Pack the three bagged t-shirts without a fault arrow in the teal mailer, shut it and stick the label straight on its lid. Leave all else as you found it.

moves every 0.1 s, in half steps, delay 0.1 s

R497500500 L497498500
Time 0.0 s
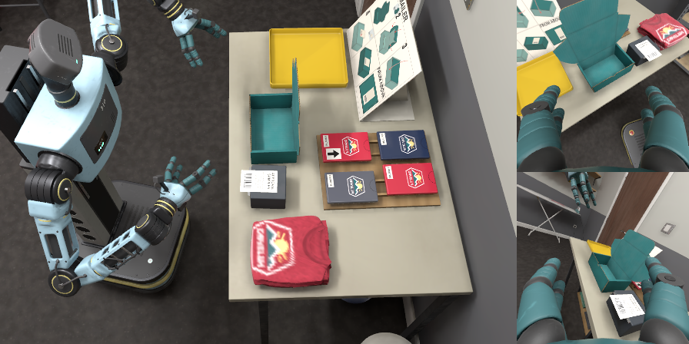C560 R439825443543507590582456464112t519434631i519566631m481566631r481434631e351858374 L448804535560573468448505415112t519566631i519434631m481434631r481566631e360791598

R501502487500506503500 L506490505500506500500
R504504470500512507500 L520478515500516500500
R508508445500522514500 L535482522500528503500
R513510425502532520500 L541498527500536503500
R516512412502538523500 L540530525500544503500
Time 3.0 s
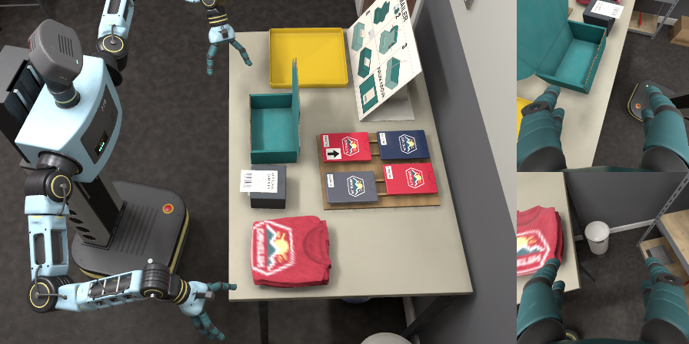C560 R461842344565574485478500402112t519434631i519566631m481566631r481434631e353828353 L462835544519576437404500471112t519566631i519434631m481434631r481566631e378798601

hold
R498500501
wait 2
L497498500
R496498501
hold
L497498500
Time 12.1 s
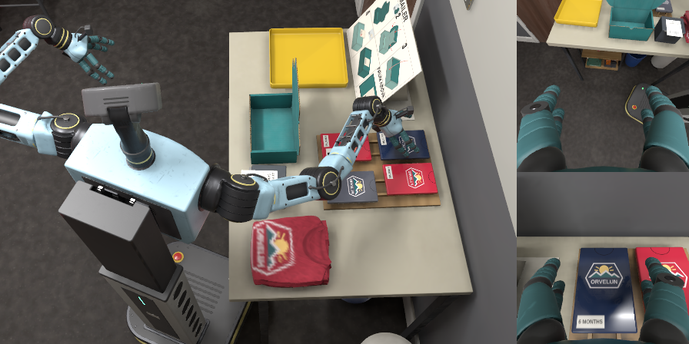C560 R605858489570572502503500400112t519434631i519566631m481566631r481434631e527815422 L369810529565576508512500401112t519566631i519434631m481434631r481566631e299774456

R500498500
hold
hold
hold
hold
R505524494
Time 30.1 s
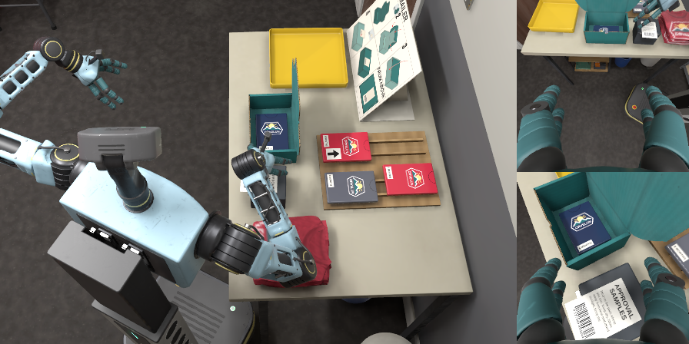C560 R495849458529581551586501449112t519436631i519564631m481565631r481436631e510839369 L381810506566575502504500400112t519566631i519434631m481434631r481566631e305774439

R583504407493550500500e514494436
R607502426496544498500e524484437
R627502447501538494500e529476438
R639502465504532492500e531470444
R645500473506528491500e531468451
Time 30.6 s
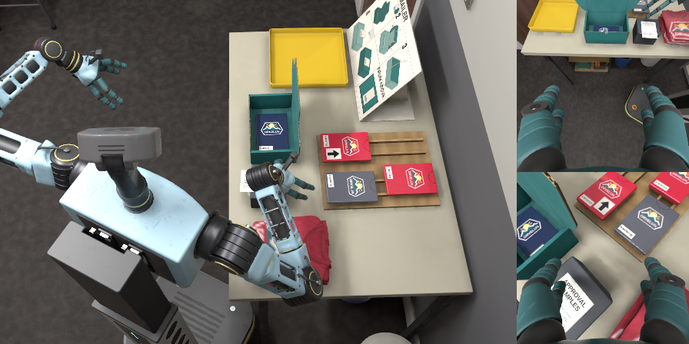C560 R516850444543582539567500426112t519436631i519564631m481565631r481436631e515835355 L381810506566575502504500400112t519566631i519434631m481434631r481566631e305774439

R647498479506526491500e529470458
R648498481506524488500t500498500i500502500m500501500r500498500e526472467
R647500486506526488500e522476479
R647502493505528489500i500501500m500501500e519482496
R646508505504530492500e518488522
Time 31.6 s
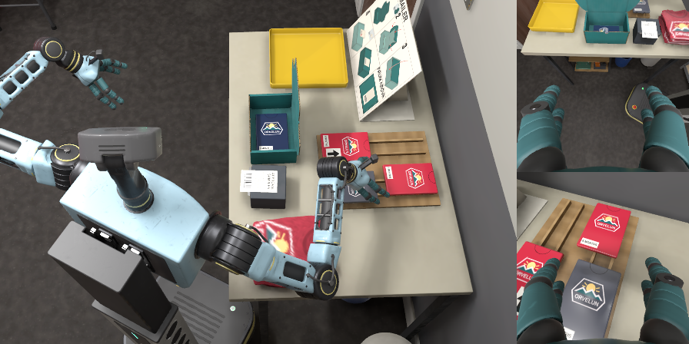C560 R577853447563575520531499405112t519434631i519566631m481566631r481433631e522829363 L381810506565576502504500400112t519566631i519434631m481434631r481566631e305774439

R638520542503538493500e512468614
R635518542504536495500
R619516536504530495500
R597510529502524496500
R560506519501516494500
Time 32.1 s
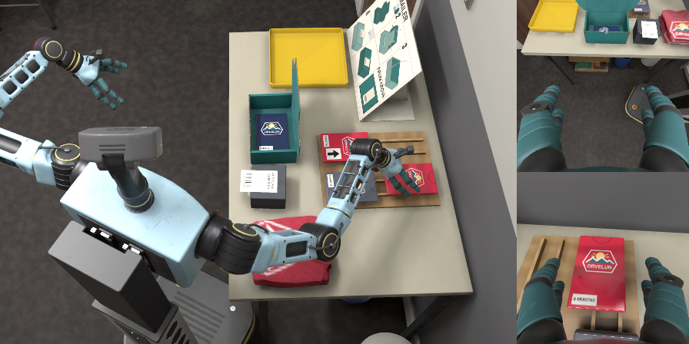C560 R603858455568573504506500400112t519434631i519566631m481566631r481433631e524820387 L381810506565576502504500400112t519566631i519434631m481434631r481566631e305774439

hold
hold
hold
R500500497
R500500497
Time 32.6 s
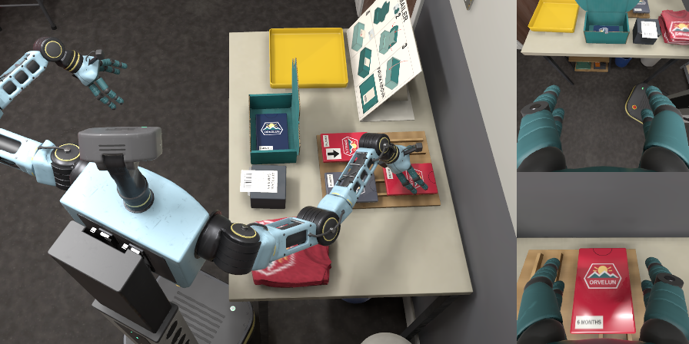C560 R607858456570572502503500400112t519434631i519566631m481566631r481433631e524817392 L381810506566576502504500400112t519566631i519434631m481434631r481566631e305774439

hold
hold
R499498496
R501498494
hold
hold
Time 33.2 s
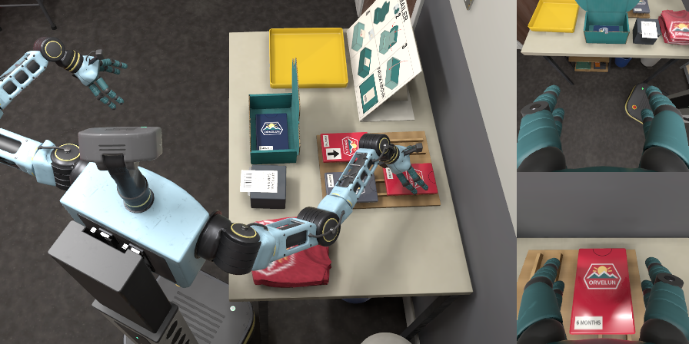C560 R607858455570572502503500400112t519434631i519566631m481566631r481433631e524817392 L381810506565576502504500400112t519566631i519434631m481434631r481566631e305774439

hold
R503526498
R509550499
R510564497
R510558497
R506538498
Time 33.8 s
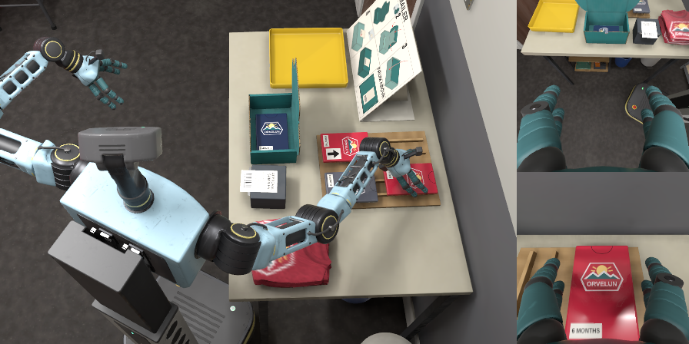C560 R609865455570572502503500400112t519434631i519566631m481566631r481433631e523816395 L381810506565576502504500400112t519566631i519434631m481434631r481566631e305774439

R500520497
hold
Rt500505500i500495500m500495500r500506500
hold
Rm500497500r500501500
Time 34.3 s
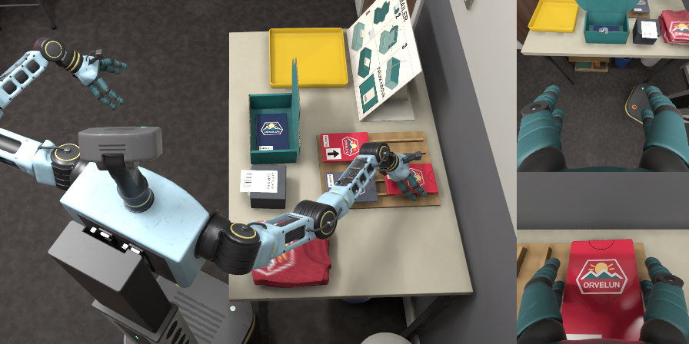C560 R609869456570572502503500400111t519436631i519564631m481564631r481435631e523816396 L381810506565576502504500400112t519566631i519434631m481434631r481566631e305774439

Rt500504500i500496500m500501501
Rt500504500i500496500m500501501r500499501
Rt500507502i500488503m500485504r500516504
Rt500519503i500469503m500463504r500537504
Rt500532501i500450497m500444498r500557498
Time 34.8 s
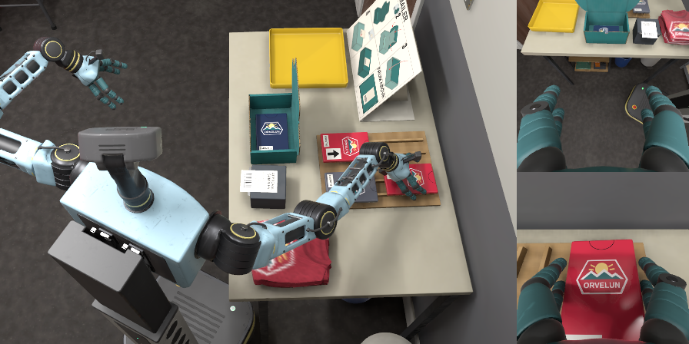C560 R609869456570572502503500400086t519447633i519549634m481561632r481437631e523816396 L381810506566576502504500400112t519566631i519434631m481434631r481566631e305774439

Rt500532499i500450492m500439494r500562495
R500500497t500518498i500471493m500446496r500557497
Rt500473498i500540499m500498499r500507500
Rr500508500
Rt500472498m500497499r500510500
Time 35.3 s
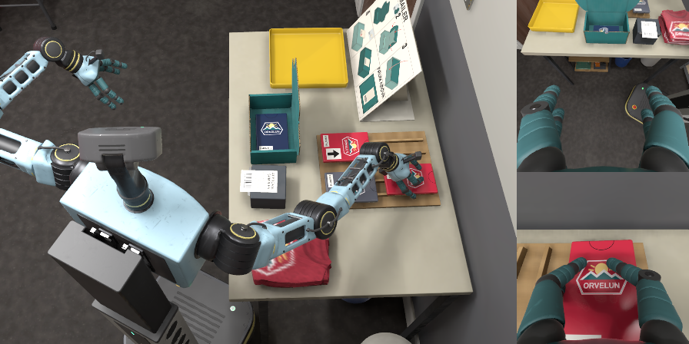C560 R609869456570572502503500400067t519453633i519536634m481561630r481437630e523816396 L381810506565576502504500400112t519566631i519434631m481434631r481566631e305774439

Rm500494500r500511501
Rt500497499m500492501r500511501
Rm500490501r500511501
Rm500489502r500512502
Rm500488503
Rm500487503r500513503
Rm500486504
Rm500485504r500514504
Rm500484504r500515504
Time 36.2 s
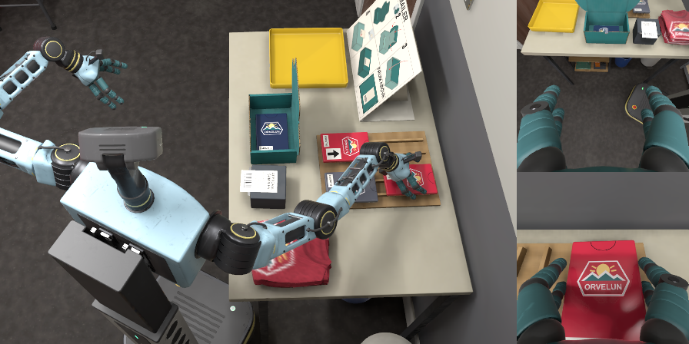C560 R609869456570572502503500400097t519443631i519556631m481562629r481439629e523816396 L381810506565576502504500400112t519566631i519434631m481434631r481566631e305774439

R497484495m500483504r500517504
R494458492m500483504r500518504
R474436484501496502500m500482504r500519504
R441430473500488503500m500481504r500520504e512544413
R407438463500478503500m500480504e508552387
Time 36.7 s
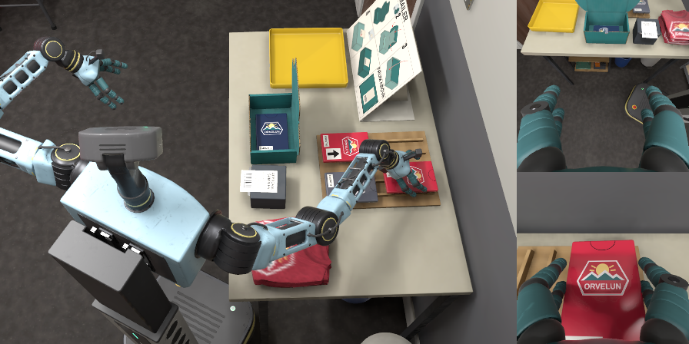C560 R606861454569572504505500400097t519443631i519557631m481561630r481438630e524820388 L381810506565576502504500400112t519566631i519434631m481434631r481566631e305774439

R379456458498470504500m500479504r500522504
R367470457496464505500
R359478457496464505500m500478504r500524504
R359480457497464507500
R359480457497464507500m500477504r500525504e489508402
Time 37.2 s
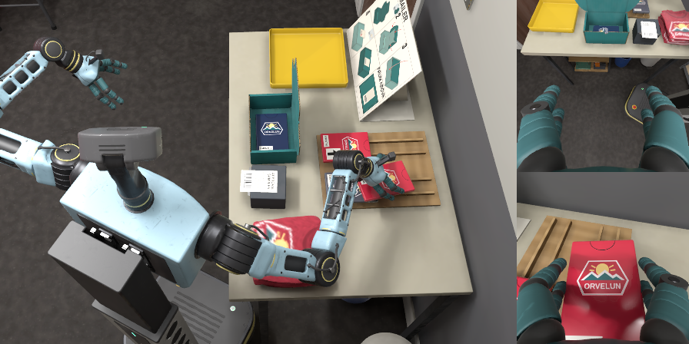C560 R579854446565573519528500404097t519443631i519557631m481561630r481439630e522829363 L381810506566575502504500400112t519566631i519434631m481434631r481566631e305774439

R359482457497464507500m500476504r500526504e491500408
R361482459497464507500m500475504r500527504
R359484467496466505500m500474504r500528504
R357488479498470504500m500473503r500528503
R355492493498476504500r500529503e480514485
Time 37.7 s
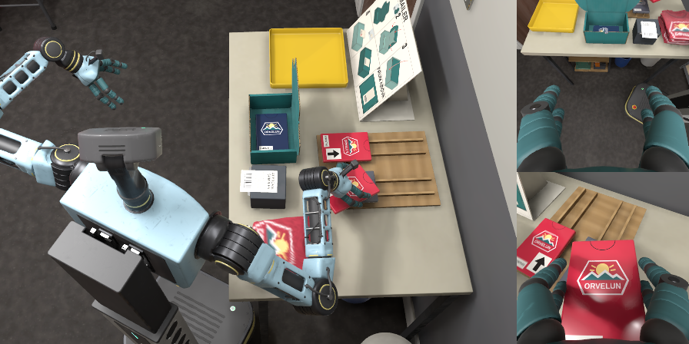C560 R550850439557575533551500414097t519443631i519557631m481561630r481439630e520829347 L381810506566576502504500400112t519566631i519434631m481434631r481566631e305774439

R355496507500482503500m500472503r500530503e478522511
R355498517501486502500m500471503r500531503e473532534
R355500524502488499500m500470503
R354502525502488499500r500532503e434558556
R355502527502488499500m500469502r500533502e401568558
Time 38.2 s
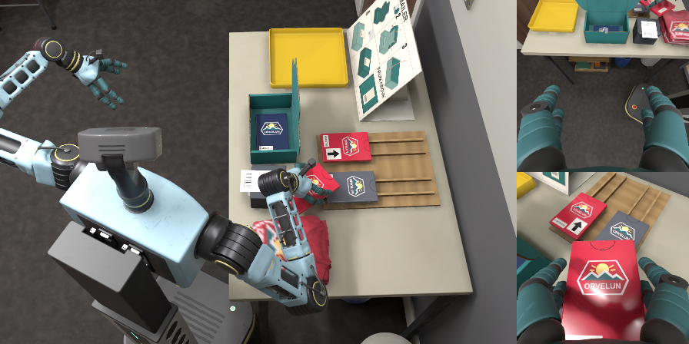C560 R520850442553575539560499420097t519443631i519557631m481561630r481439630e513836353 L381810506565576502504500400112t519566631i519434631m481434631r481566631e305774440

R358500535502484499500m500468502r500534502e385566555
R367498548504476499500r500535502e402548555
R386496564506466498500m500467502e438526554
R412496577506458498500r500536501e474510550
R435498585506452498500m500466502r500537501e498498546
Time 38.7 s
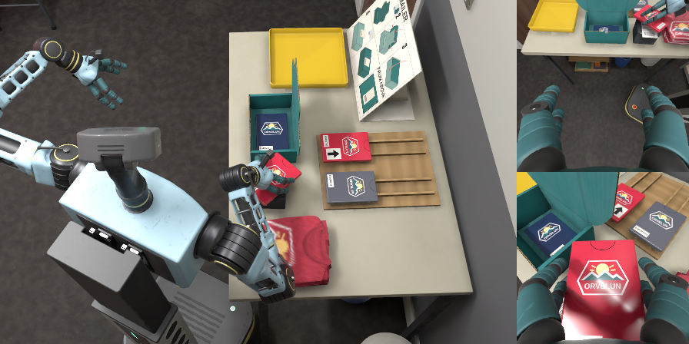C560 R494850454546573550574500432097t519443631i519557631m481561630r481439630e496846364 L381810506565576502504500400112t519566631i519434631m481434631r481566631e305774440

R455498588508450497500m500465502e512492541
R463496590509448499500m500464502r500538501e521490539
R468496589509448499500e523488540
R470496590509448499500m500463502r500539501
R474496592509448499500r500540501
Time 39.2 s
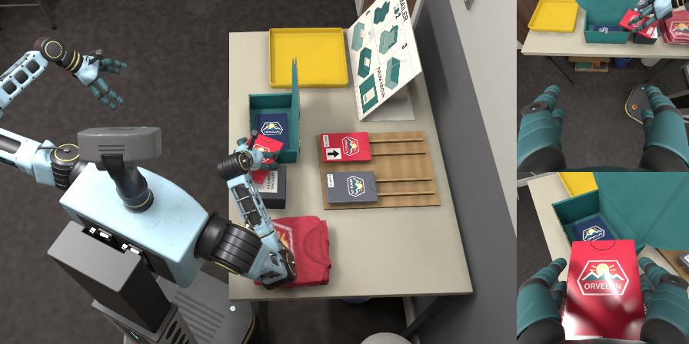C560 R485849473527570566593500462098t519443631i519557631m481561630r481439630e499844374 L381810506565576502504500400112t519566631i519434631m481434631r481566631e305774439

R483498598507448500500m500462501r500540500
R502500606504450499500m500461501r500541500
R530502611500456500500m500460501e536460568
R562506611497464502500e541452571
R581508597494474502500m500459501r500542501e537448567
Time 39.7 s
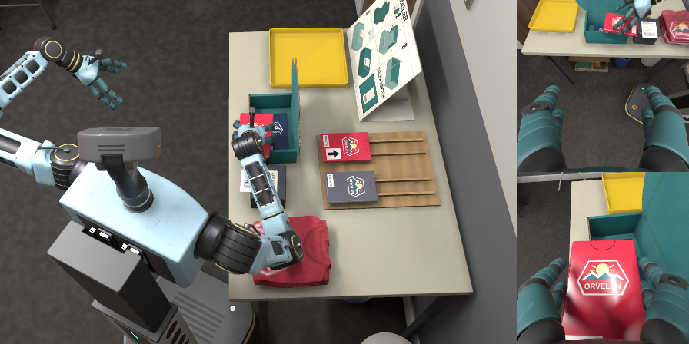C560 R485851496505569572600499494098t519443631i519557631m481561630r481439630e504838387 L381810506565576502504500400112t519566631i519434631m481434631r481566631e305774439

R586506579494484502500m500458500r500542500e527454559
R568504555494490502500r500543500e518464543
R542500529m500457500
Rr500544500
Rm500456500
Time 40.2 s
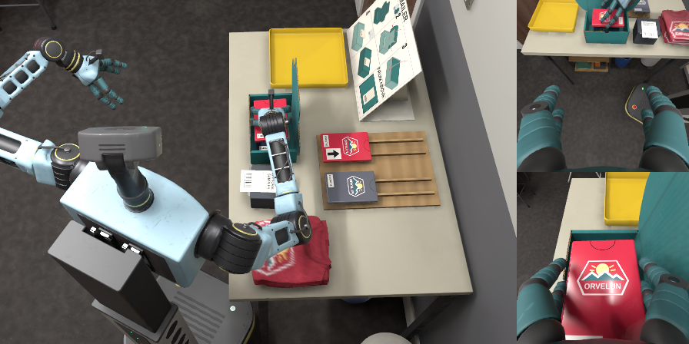C560 R496852507498572569600500503098t519443631i519557631m481560630r481439630e508831395 L381810506566576502504500400112t519566631i519434631m481434631r481566631e305774439

Rr500545500
Rm500455500
Rr500546500
hold
R500514497m500454500r500547500
R498544497
R498570497m500453500
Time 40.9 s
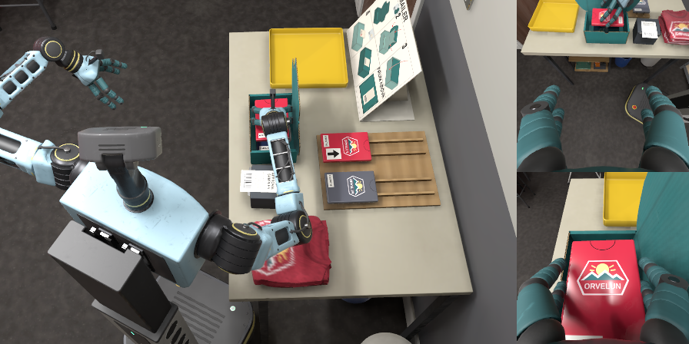C560 R497853507498572569600500503098t519443631i519557631m481560630r481439630e507831395 L381810506566576502504500400112t519566631i519434631m481434631r481566631e305774439

R498582497
R500576497
R501562494r500548500
R501542494
R499522496
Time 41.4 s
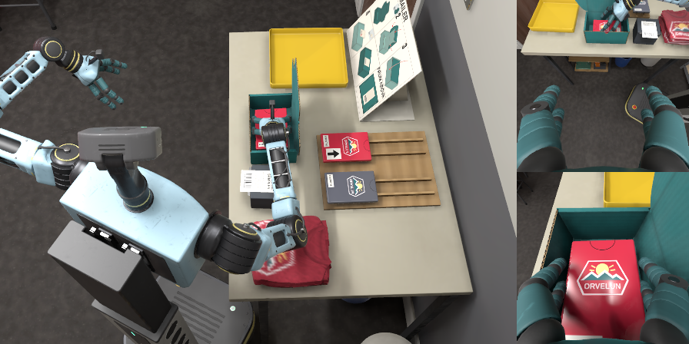C560 R497868507498572569600500503098t519443631i519557631m481560630r481439630e504835393 L381810506566576502504500400112t519566631i519434631m481434631r481566631e305774439

hold
hold
hold
Rt500491500i500509500m500507501r500495501
Rm500508501r500494501
Rm500508500r500494501
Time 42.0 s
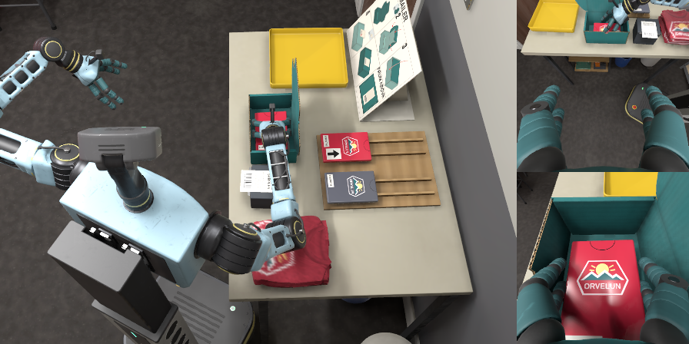C560 R496870507498572569600500503107t519438631i519561631m481563631r481437631e504835393 L381810506566576502504500400112t519566631i519434631m481434631r481566631e305774439

Rm500505499r500495500
Ri500501500
Rt500498499r500495498
hold
Rt500497499i500502499m500504498r500494497
hold
R499498498493500500500m500505497r500494497
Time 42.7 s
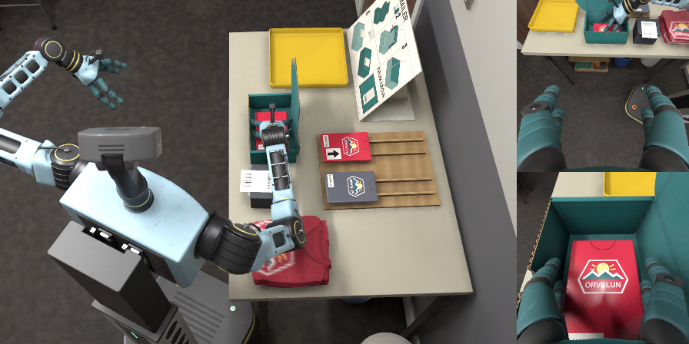C560 R496870507498572569600500503112t519435631i519565632m481565632r481435632e504835393 L381810506566576502504500400112t519566631i519434631m481434631r481566631e305774439

R499494498477500499500r500494497
R500492500463500499500r500494496
R502490499453500499500i500503499
R502484499458500500500t500503501i500495501m500497501r500504501
R502480496474500499500t500511503i500484504m500485504r500516505
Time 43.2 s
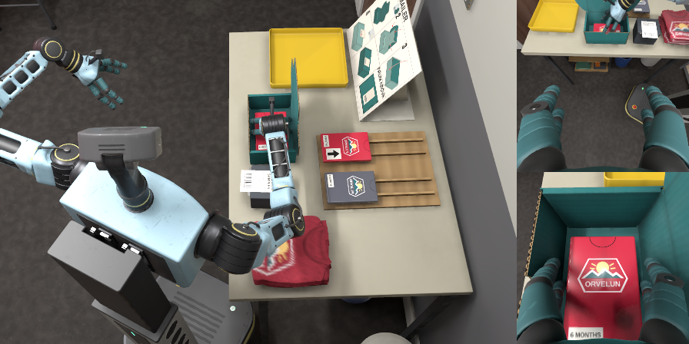C560 R496869507498586550600500502112t519434631i519564632m481565632r481435631e503829403 L381810506565576502504500400112t519566631i519434631m481434631r481566631e305774439

R502470496493500497500t500518504i500473505m500474505r500527506
R501456494512500499500m500476504r500524504e516498491
R502438496524500500500t500492497i500512496m500508497r500492497
R500420497537500501500
R488416484538502502500r500481495
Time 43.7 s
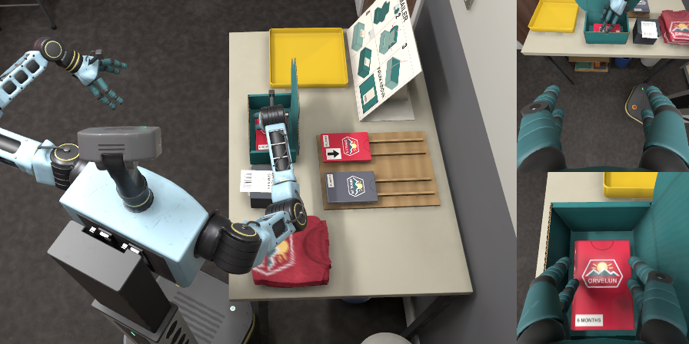C560 R496859507499583556600500502098t519440633i519555634m481556634r481444634e506828401 L381810506566575502504500400112t519566631i519434631m481434631r481566631e305774439

R474432467528506502500m500509497
R475460469i500504499
hold
hold
hold
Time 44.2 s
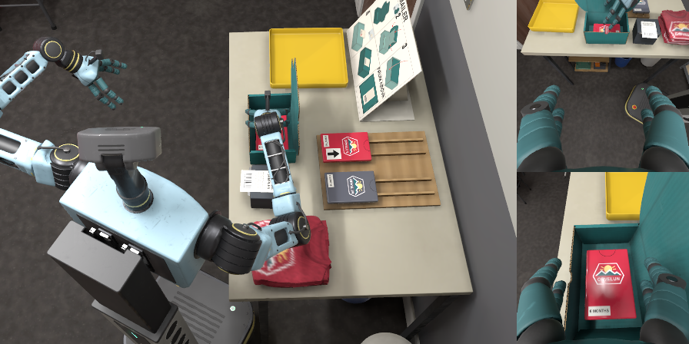C560 R493851503500575566600500500112t519436631i519565631m481564631r481436631e507832395 L381810506566575502504500400112t519566631i519434631m481434631r481566631e305774439

hold
R499498496
R491492487503502500500
R479486473503504500500
R455486444497510500500
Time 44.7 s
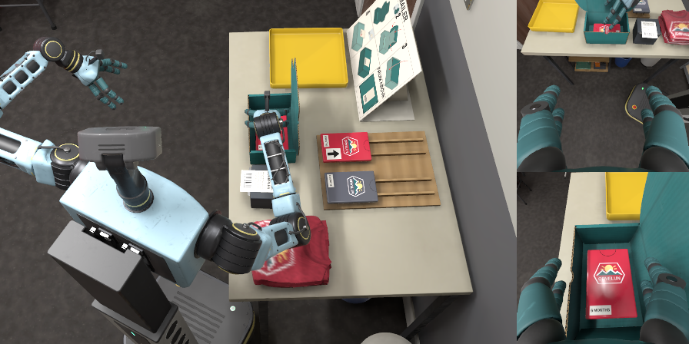C560 R492850502500575566600500499112t519436631i519565631m481564631r481436631e507832394 L381810506566576502504500400112t519566631i519434631m481434631r481566631e305774439

R437488412490516500500
R445492385484526502500
R471496369483534504500e493528449
R511500367483542504500e505522438
R547504369485546506500
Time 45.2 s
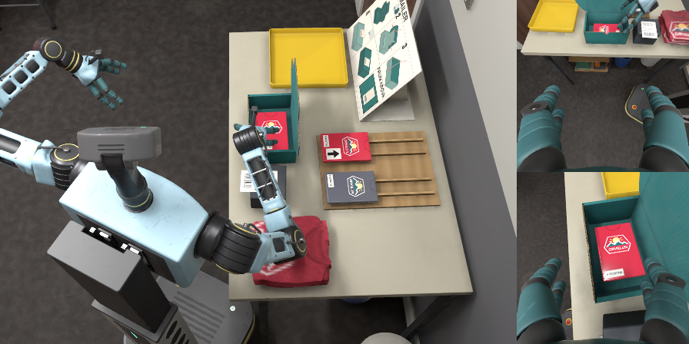C560 R484848480511580559598501481112t519436631i519564631m481565631r481436631e505838384 L381810506566575502504500400112t519566631i519434631m481434631r481566631e305774439

R569504373485548506500
R578506376486548505500
R582506378485548503500e519502420
R588504381487548502500e519496420
R600504395490550500500e520490422
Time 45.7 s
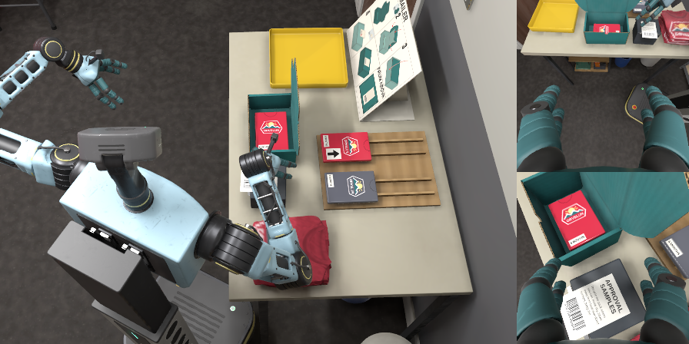C560 R500849454525585546586502449112t519436631i519564631m481565631r481436631e508840366 L381810506566575502504500400112t519566631i519434631m481434631r481566631e305774439

R613502410494550499500e520486427
R627500430499550496500e519482437
R635500446501548494500e519482450
R637502462504548492500e515486470
R632504475504548492500t500498500i500502500m500502500r500498500e512490489
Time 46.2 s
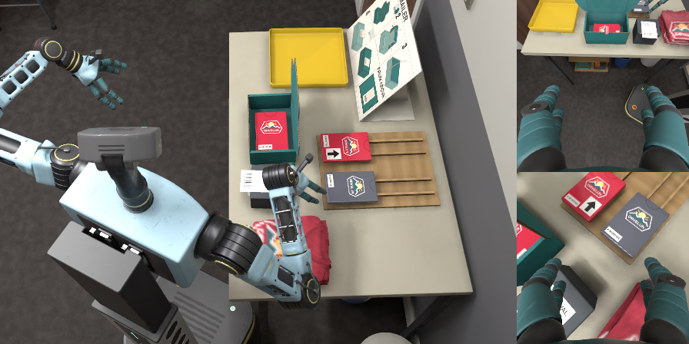C560 R525850440540585534564501423112t519436631i519564631m481565631r481436631e512837353 L381810506566575502504500400112t519566631i519434631m481434631r481566631e305774439

R617510493503550490500e509498516
R601516507503552493500i500501500m500501500e505502538
R582522523503552493500
R569526532501552494500
R559528539502552496500
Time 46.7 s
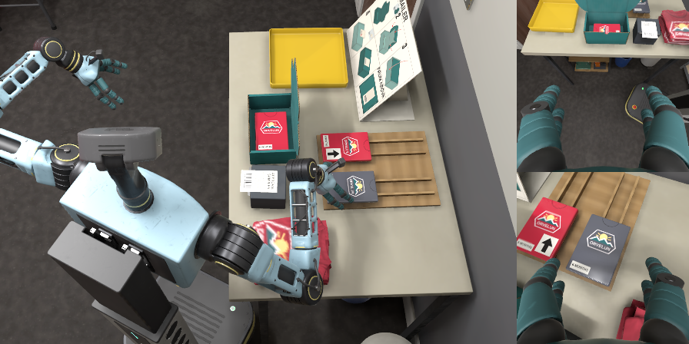C560 R546853442553583519533500406112t519434631i519566631m481566631r481434631e513837361 L381810506565576502504500400112t519566631i519434631m481434631r481566631e305774439

R555528542500550497500e471512594
R547526538500544497500e462512591
R536522533500536497500e459510581
R521514519500524497500e471506552
hold
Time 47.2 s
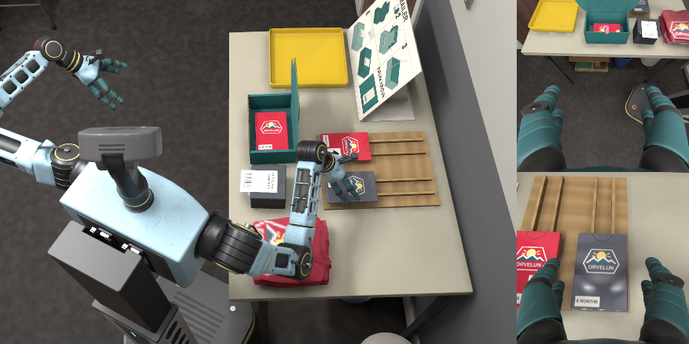C560 R555858449557582502504500400112t519434631i519566631m481566631r481434631e507839378 L381810506565576502504500400112t519566631i519434631m481434631r481566631e305774439

hold
R502500499
hold
hold
R518524497e487506502
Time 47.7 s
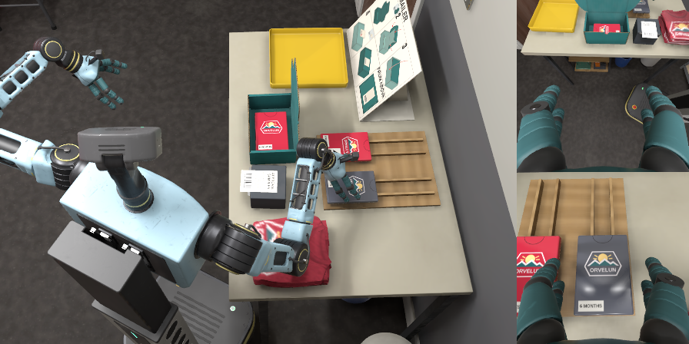C560 R555859449558582501502500400112t519434631i519566631m481566631r481434631e506839379 L381810506566576502504500400112t519566631i519434631m481434631r481566631e305774439

R534548496e482508503
R538562495
R532558497
R520540498
hold
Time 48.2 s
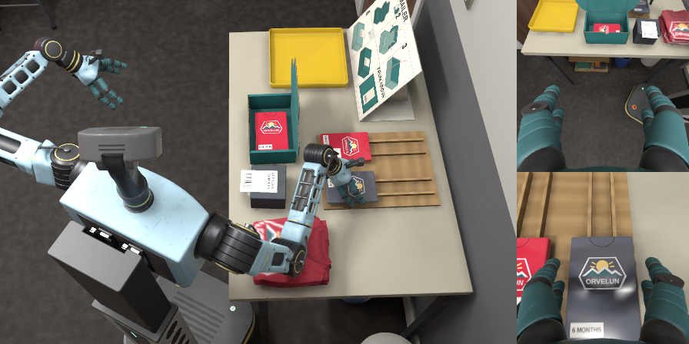C560 R562869449557582501502500400112t519434631i519566631m481566631r481434631e504840379 L381810506565576502504500400112t519566631i519434631m481434631r481566631e305774439

hold
Rt500505500i500495500m500495500r500505500
hold
Rt500505500i500495500m500495500r500505500
Rt500504500i500496500m500501500r500499500
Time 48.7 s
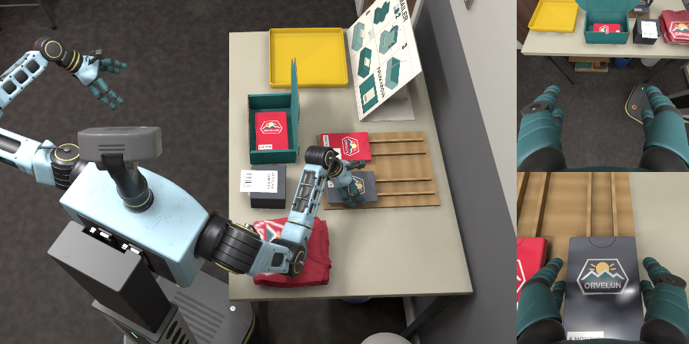C560 R562870449558582501502500400104t519440631i519560631m481563630r481436630e503840379 L381810506565576502504500400112t519566631i519434631m481434631r481566631e305774439

Rt500501500i500499500m500497501r500503501
Rt500508502i500486503m500483504r500517504
Rt500521503i500467503m500462504r500537504
Rt500535501i500447496m500443497r500557498
Rt500531499i500452492m500440495r500560496
Rt500483497i500525497m500496500r500504500
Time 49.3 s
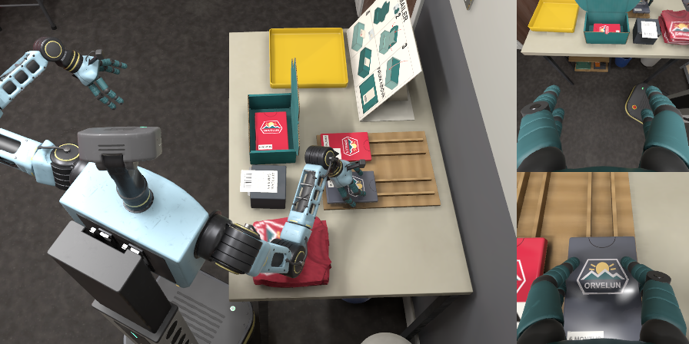C560 R562869449558582501502500400027t519472634i519515632m481560632r481439631e503840379 L381810506566576502504500400112t519566631i519434631m481434631r481566631e305774439

Ri500542499m500496499r500505499
Rr500506500
Rm500493500r500508500
Rm500492501r500509501
Rm500491502r500510502
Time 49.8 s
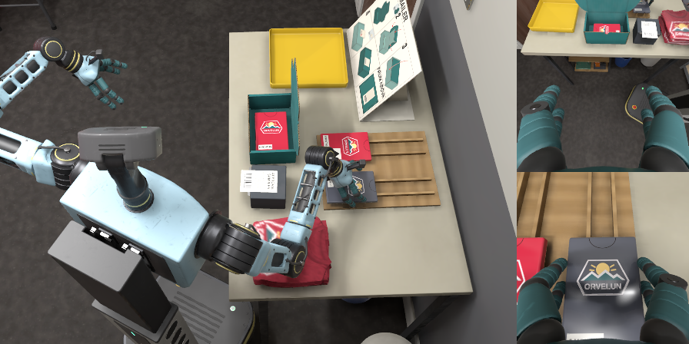C560 R562870449558582501502500400096t519444631i519556631m481562629r481438629e503840379 L381810506566576502504500400112t519566631i519434631m481434631r481566631e305774439

Ri500501500m500490502r500510502
Rm500489503r500511503
Rm500488503r500512503
Rm500487503r500513503
Rm500486503r500514503
Rm500485504
R499484496m500484504r500515504 Lt500488500i500512500m500512500r500488500
R496458491m500483504r500516504
R484436484501492502500m500483504r500517504 Lt500489500i500511500m500511500r500489500
R469426478500478503500m500482504r500518504 Lt500489499i500510499m500510499r500490499
